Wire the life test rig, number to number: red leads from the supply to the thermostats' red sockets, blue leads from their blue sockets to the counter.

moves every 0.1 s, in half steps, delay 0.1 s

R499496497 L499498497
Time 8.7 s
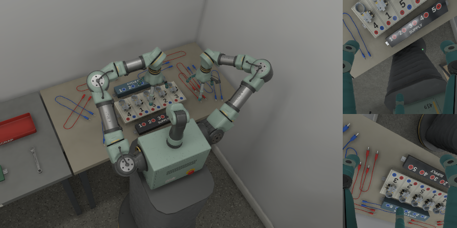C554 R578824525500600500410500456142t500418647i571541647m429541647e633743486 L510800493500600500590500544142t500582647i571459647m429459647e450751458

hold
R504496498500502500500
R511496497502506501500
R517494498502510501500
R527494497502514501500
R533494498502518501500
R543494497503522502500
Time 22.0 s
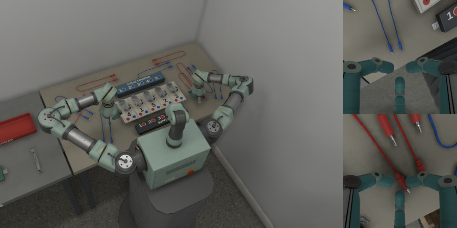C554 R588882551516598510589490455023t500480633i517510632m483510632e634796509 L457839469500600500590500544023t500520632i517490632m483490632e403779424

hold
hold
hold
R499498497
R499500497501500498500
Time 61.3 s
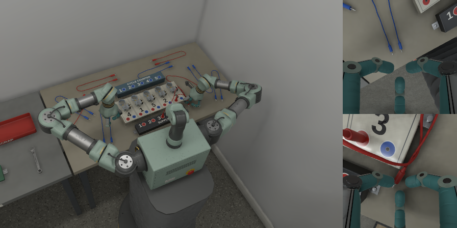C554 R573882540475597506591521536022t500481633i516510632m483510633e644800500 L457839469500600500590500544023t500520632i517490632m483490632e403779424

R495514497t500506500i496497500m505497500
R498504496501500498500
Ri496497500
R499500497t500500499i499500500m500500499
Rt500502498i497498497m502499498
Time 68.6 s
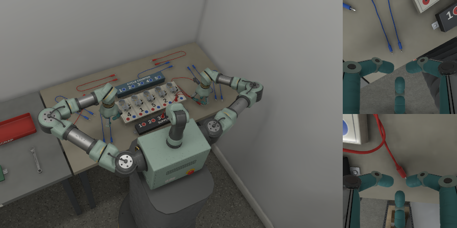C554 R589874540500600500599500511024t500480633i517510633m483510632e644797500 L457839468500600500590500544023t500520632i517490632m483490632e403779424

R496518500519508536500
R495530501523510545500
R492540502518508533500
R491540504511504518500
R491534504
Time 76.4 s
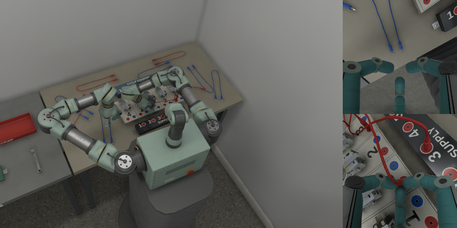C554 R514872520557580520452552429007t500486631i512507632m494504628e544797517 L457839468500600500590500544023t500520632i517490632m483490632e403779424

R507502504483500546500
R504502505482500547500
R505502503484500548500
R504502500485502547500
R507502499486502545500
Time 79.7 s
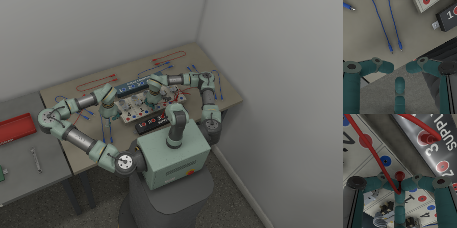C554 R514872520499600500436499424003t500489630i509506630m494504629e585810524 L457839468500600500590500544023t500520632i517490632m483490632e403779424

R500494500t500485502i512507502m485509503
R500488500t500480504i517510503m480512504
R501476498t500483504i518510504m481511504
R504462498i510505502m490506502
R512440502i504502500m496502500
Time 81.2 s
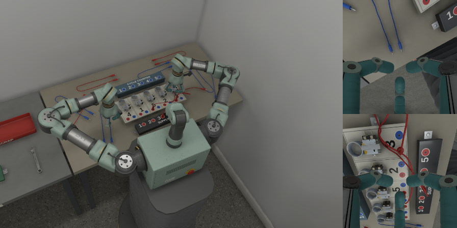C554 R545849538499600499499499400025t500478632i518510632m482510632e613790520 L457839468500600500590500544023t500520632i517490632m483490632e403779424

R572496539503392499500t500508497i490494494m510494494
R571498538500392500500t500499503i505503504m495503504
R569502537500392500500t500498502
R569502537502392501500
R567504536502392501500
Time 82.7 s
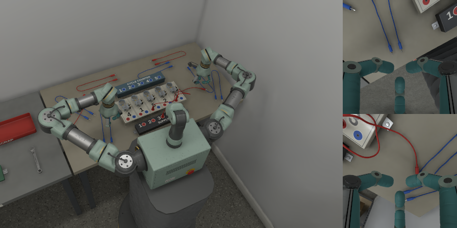C554 R588855563499600499573501568024t500480632i517510633m483510633e632786509 L457839468500600500590500544023t500520632i517490632m483490632e403779424

R577548542501408498500
R577560542503426499500
R563568531503452499500
R544564520
R520544509
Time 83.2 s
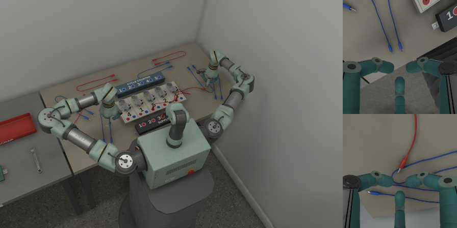C554 R603867572500600499527501596024t500480632i517510633m483510633e633791509 L457839468500600500590500544023t500520632i517490632m483490632e403779424

hold
R499504497500498500500
hold
R500496496
hold
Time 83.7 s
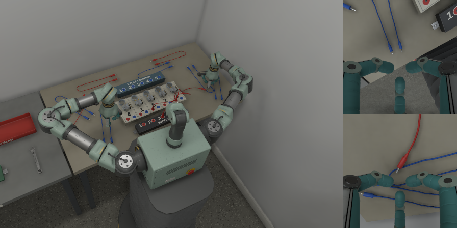C554 R605871573500600499524501597024t500480632i517510633m483510633e632794510 L457839468500600500590500544023t500520632i517490632m483490632e402779424

hold
R497500498500532500500
R492502498501564498500
R489506496501590498500
R487508495503598499500
R487510495502600501500
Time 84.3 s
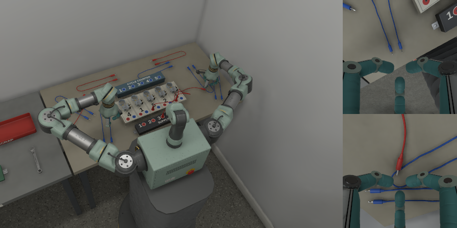C554 R604872573500600499556500583024t500480632i517510633m483510633e631794510 L457839468500600500590500544023t500520632i517490632m483490632e403779424

R485514494502598501500
R478528494500586500500
R469542494500570500500
R471552495500544500500
R478550494
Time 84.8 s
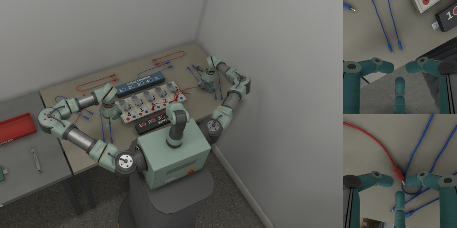C554 R600879572500600500594500534024t500480632i517510633m483510633e630798511 L457839468500600500590500544023t500520632i517490632m483490632e403779424

R489540496
R495526497t500505500i496498500m504498500
R498512496m504497500
Rt500505500m504497500
Rt500504500i501500501m505497500
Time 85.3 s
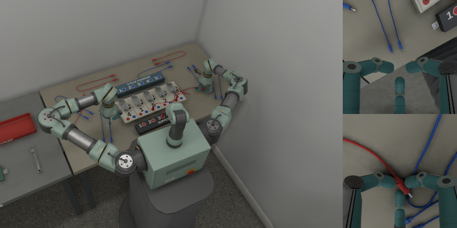C554 R598885572500600501596500529017t500484632i515509632m485508633e628802512 L457839468500600500590500544023t500520632i517490632m483490632e403779424

Rt500504500
Rt500500499i499499500m502499499
Rt500502498i495496498m505498496
Rt500504497i491494496m508496494
Rt500505497i491494495
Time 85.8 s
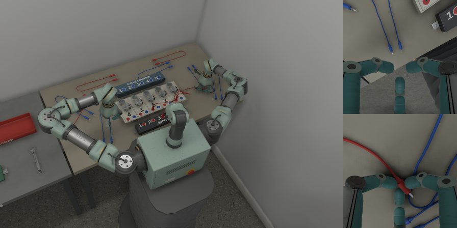C554 R597885572500600501596500529012t500486632i514509631m489506632e628802512 L457839468500600500590500544023t500520632i517490632m483490632e403779424

hold
hold
Rt500504498
hold
hold
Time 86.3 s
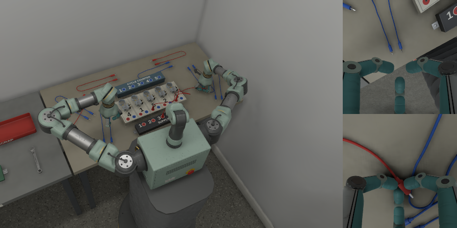C554 R597885572500600501596500529009t500488631i513509631m490503631e628802512 L457839468500600500590500544023t500520632i517490632m483490632e403779424

hold
R500492496e494494503
R500478496e496488502
R500456496e498474503
R500438496t500502499i494496498m504500498e504468500
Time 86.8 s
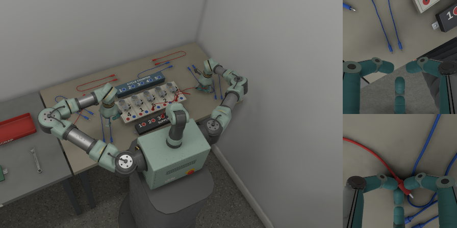C554 R597884572500600500596500529009t500488631i513509631m490503631e628801512 L457839468500600500590500544023t500520632i517490632m483490632e403779424

R498446496e503474499
R500468496
R499486497
hold
hold
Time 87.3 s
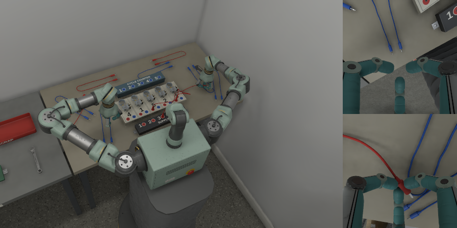C554 R598877572500600500596500529009t500488631i513509632m490503631e629797512 L457839468500600500590500544023t500520632i517490632m483490632e403779424

hold
R497464494
R492430486499500502500
R477392471495494509500
R459376451489488519500
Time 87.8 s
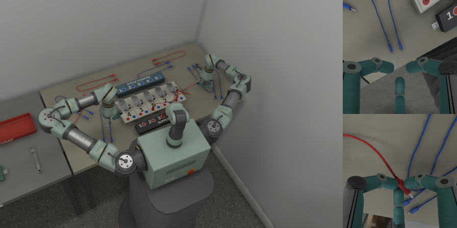C554 R597871571499600500596501529009t500488631i513509632m490503631e630795511 L457839469500600500590500544023t500520632i517490632m483490632e403779424

R438378428481478533500
R422394407475468548500t500503498i493494495m506499497
R407422392471460559500t500504498i492494495m506499496
R399448383472458569500m507499496
R393476377474458575500
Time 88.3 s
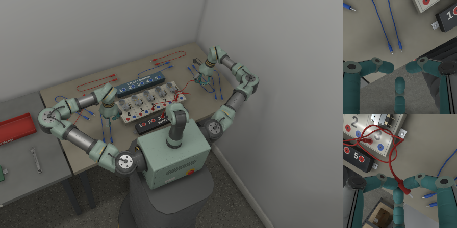C554 R582849554473595483583532545009t500488632i513509632m490503631e637788506 L457839468500600500590500544023t500520632i517490632m483490632e403779424

R390500373476460578500t500504497
R391528376480466576500
R395552381485472572500e508556493
R409578397489480556500
R427596417493488537500
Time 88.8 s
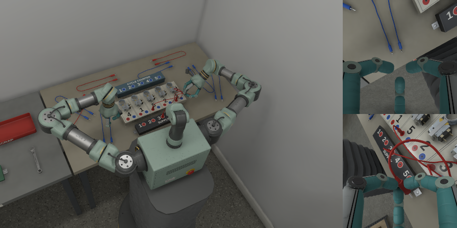C554 R559852529438566458541573554009t500488631i513509632m490503631e642798502 L457839468500600500590500544023t500520632i517490632m483490632e403779424

R451596445495496520500
R473582466
R488550484
R495524493t500502499i495495497m505501498
R498506496
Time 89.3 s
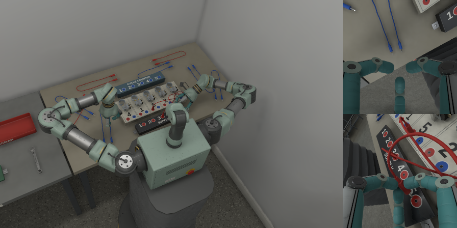C554 R551868520431556454530580553009t500488631i513509632m490503631e640807503 L457839468500600500590500544023t500520632i517490632m483490632e403779424

hold
hold
R504510498
R508520498498500499500
R513522498
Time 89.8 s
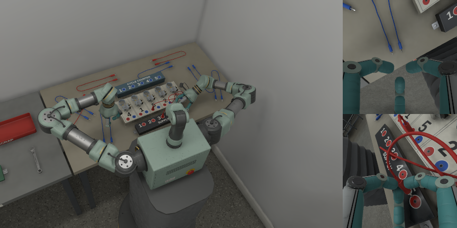C554 R551870520431556454530579553009t500488632i513508632m490503632e640807503 L457839468500600500590500544023t500520632i517490632m483490632e403779424

R512516500t500504498i493495496m505499497
R513506501505496503500
R515502502511494504500
R519496504521490503500
R524496507528488500500m506500497
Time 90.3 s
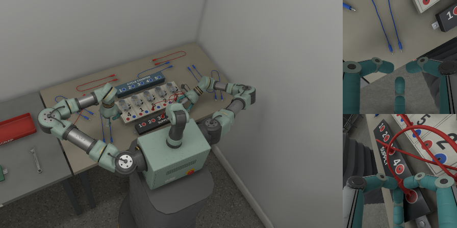C554 R553872520431556454528579555009t500487632i513508632m490502631e640809503 L457839468500600500590500544023t500520632i517490632m483490632e403779424

R528500507534490492500t500506496i492495495m507500496
R530502508537492487500i490494494
R522504506531494481500i489495493
R511504504524498479500m504502498
R502502501520500472500m502500500
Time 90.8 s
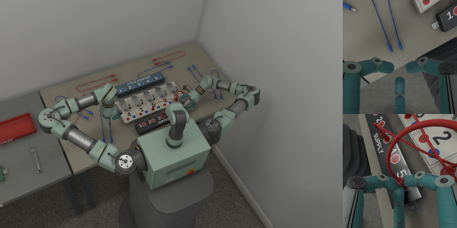C554 R558873522439570464528562573006t500488632i515507633m495502629e644805500 L457839468500600500590500544023t500520632i517490632m483490632e403779424

R497502498519500467500m499499501
R495502493522500462500e478476522
R495502493522500457500e474474526
R498500492525500457500i489493492e466470531
R500500491525500457500
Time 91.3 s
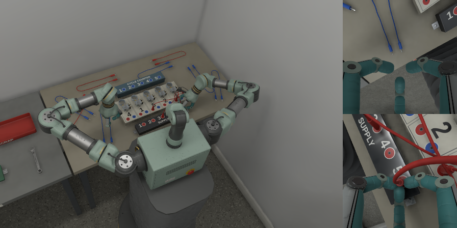C554 R558874522458588476541542581006t500488632i513508633m494502629e642801502 L457839468500600500590500544023t500520632i517490632m483490632e403779424

R499500493525500457500
R500500496524500458500
R497500498522502457500
R497498498521502459500
R494498499519502467500
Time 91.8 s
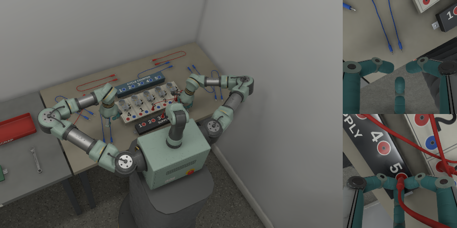C554 R559874522486599492549514586006t500488632i512509633m494502630e634796509 L457839468500600500590500544023t500520632i517490632m483490632e403779424

R494498499515500474500
R494498499t500506497i492493494m505499497
hold
hold
hold
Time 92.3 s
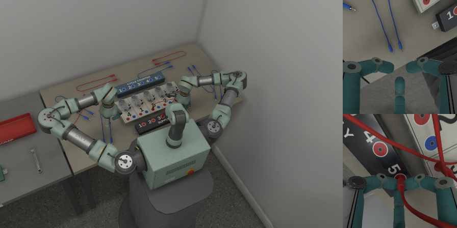C554 R558874523500600500550500587006t500488632i511509633m493502630e624793514 L457839468500600500590500544023t500520632i517490632m483490632e403779424

hold
hold
Rt500503498i495494496m502501499
Rt500499500i499497499m497504501
R500498500t500496501i503499500m493506502
Rt500496501m492505503
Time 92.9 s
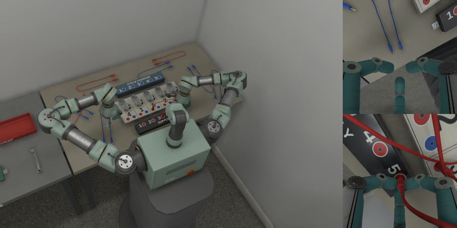C554 R558874523500600500550500587008t500487632i511509633m493504630e624793514 L457839468500600500590500544023t500520632i517490632m483490632e403779424

Rt500496501i504499500m494503502
hold
Rt500499500i501500500
hold
Rt500501500
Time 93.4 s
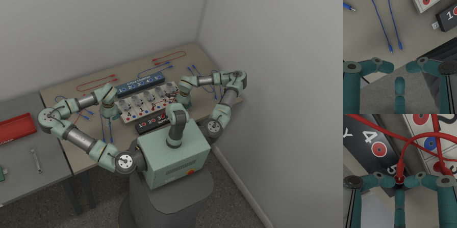C554 R558874523500600500550500587018t500483633i515508633m486508633e624793515 L457839468500600500590500544023t500520632i517490632m483490632e403779424

R499494497
R499482497
R499468497t500504500i496498500m504498500
R499470497t500505500m505498500
Ri496498500
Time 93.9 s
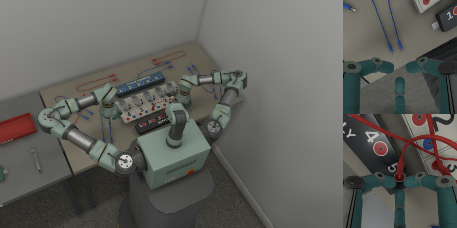C554 R558871523500600500550500587014t500485633i513507633m487507633e624792514 L457839468500600500590500544023t500520632i517490632m483490632e403779424

Rt500505497i493496496m507496496
Rt500501500i498499500m501499500
R501502498
R501508498
R501514498
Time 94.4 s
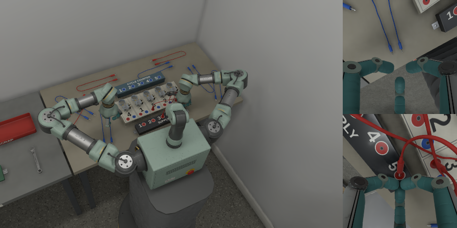C554 R558870523500600500550500587005t500489632i509505632m491505632e625791514 L457839468500600500590500544023t500520632i517490632m483490632e403779424

R499518497
R499518497
R499518497
hold
hold
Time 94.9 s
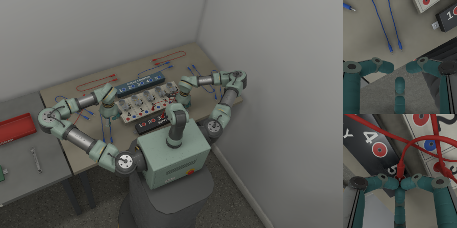C554 R558874523500600500550500587005t500489633i509505632m491505633e624793515 L457839468500600500590500544023t500520632i517490632m483490632e403779424

R501500498
hold
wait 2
R499468497t500496500i504502500m496502500
R499434497t500491500i508505500m492505500
R499392497
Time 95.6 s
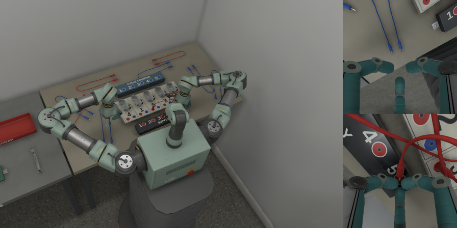C554 R558873523500600500550500587009t500487633i511506632m489506633e624793515 L457839468500600500590500544023t500520632i517490632m483490632e403779424

R500368496m495503500
R500358496
R500364496
R499388497
R499416497
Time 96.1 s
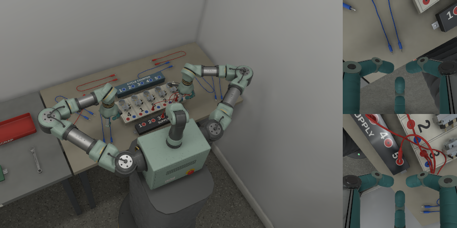C554 R558847523500600500550500587024t500480633i517510633m483510633e627781512 L457839468500600500590500544023t500520632i517490632m483490632e403779424

R499450497
hold
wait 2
R501498498
hold
B500501497
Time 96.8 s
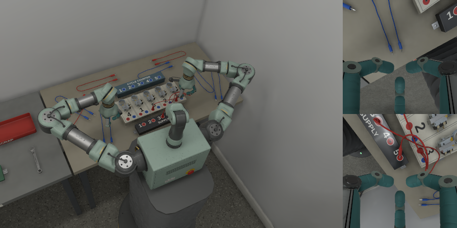C554 R558838523500600500550500587024t500480633i517510633m483510633e627776510 L457839468500600500590500544023t500520632i517490632m483490632e403779424

B499502490
B499505479
B498508467
B498511455
B498513446
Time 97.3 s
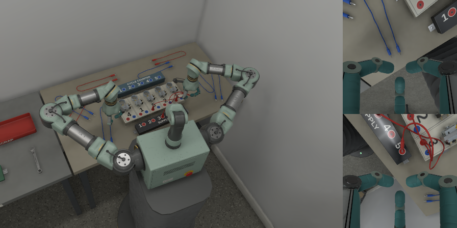C554 R565839520500600500556500583024t500480633i517510633m483510633e631776504 L460839473500600500593500537023t500520632i517490632m483490632e403779430

B498514438
B497516431
B497518425
B497519422
B497519420
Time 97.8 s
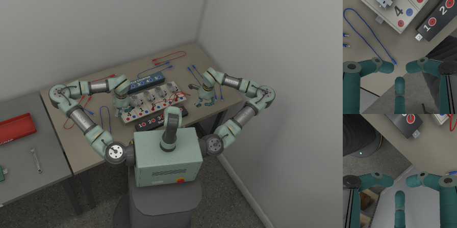C554 R586839505500600500575500566024t500480633i517510633m483510633e646776475 L473839485500600500599500514023t500520632i517490632m483490632e406779456

B496519419
B497518420
B497518424
B497517429
B497515435
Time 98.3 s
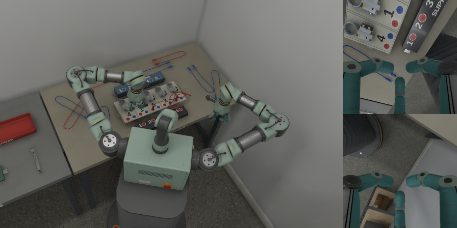C554 R605839481500600500591500542024t500480633i517510633m483510633e654776435 L491839494500600500599500485023t500520632i517490632m483490632e419779487

B498513443
B498511452
B498509462
B499506474
B499504486
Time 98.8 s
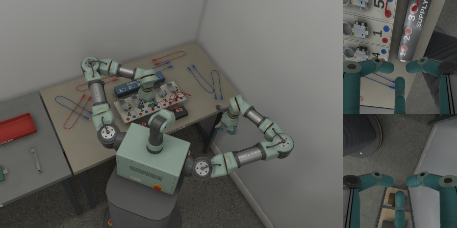C554 R613839464500600500597500525024t500480633i517510633m483510633e653776407 L504839497500600500594500467023t500520632i517490632m483490632e433779504

hold
hold
hold
hold
R477498524501498505500
R452500551501494510500
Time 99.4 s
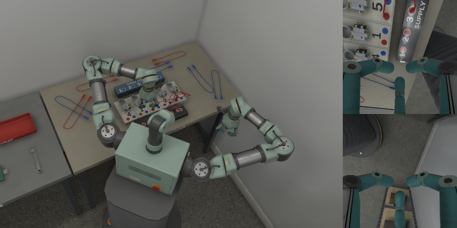C554 R614839463500600500597500524024t500480633i517510633m483510633e652776404 L505839498500600500594500466023t500520632i517490632m483490632e435779506

R423504587503490520500
R404510609502488524500
R392516625504486530500
R386520631506484533500
R385526630508484534500
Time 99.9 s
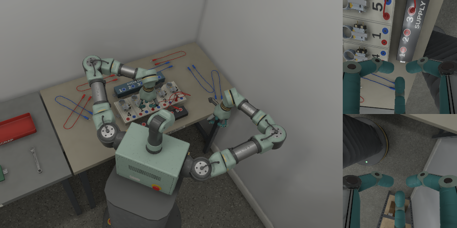C554 R599840480487599500595512530024t500480633i517510633m483510633e647778422 L505839498500600500594500466023t500520632i517490632m483490632e435779506

R385532630509486533500
R387542629508486530500
R392554625507488527500
R401572614509490521500
R416584595507494516500
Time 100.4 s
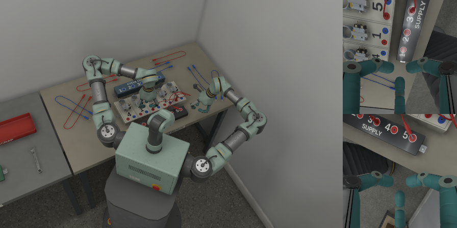C554 R574848507465594502586531541024t500480633i517510633m483510633e632789446 L504839498500600500594500466023t500520632i517490632m483490632e435779506

R440584565
R465574538
R487548515
hold
hold
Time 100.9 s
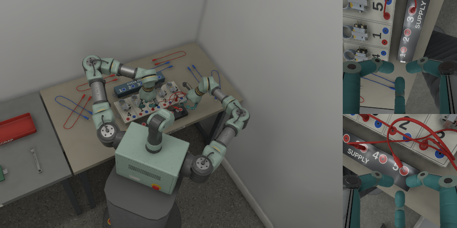C554 R561864521458591503582536544024t500480633i517510633m483510633e620801458 L504839498500600500594500466023t500520632i517490632m483490632e435779506

hold
hold
hold
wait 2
R503498495
hold
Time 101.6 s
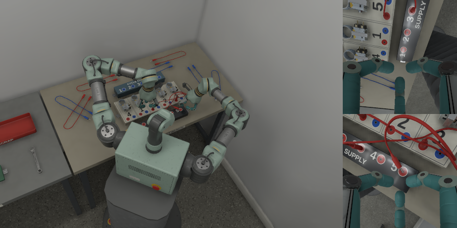C554 R562865521459591503582536544024t500480633i517510633m483510633e620802458 L504839498500600500594500466023t500520632i517490632m483490632e435779506

hold
hold
hold
R482496499
R466494499499498502500
R453492501
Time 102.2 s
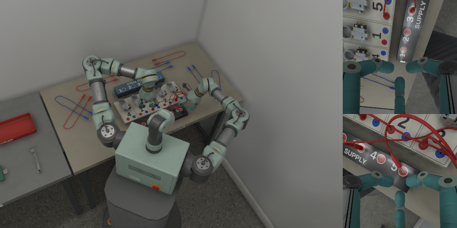C554 R561865521458591503582536544024t500480633i517510633m483510633e620802457 L504839498500600500594500466023t500520632i517490632m483490632e435779506

R456492500
R468492500
R485494498
hold
hold
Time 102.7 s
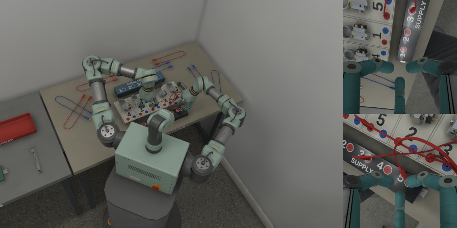C554 R554864522458591502582537544024t500480633i517510633m483510633e616802460 L504839498500600500594500466023t500520632i517490632m483490632e435779506

R492506498499498469500
R483518497497498441500
R471534498498496427500
R470550499498498435500
R475558500499498458500
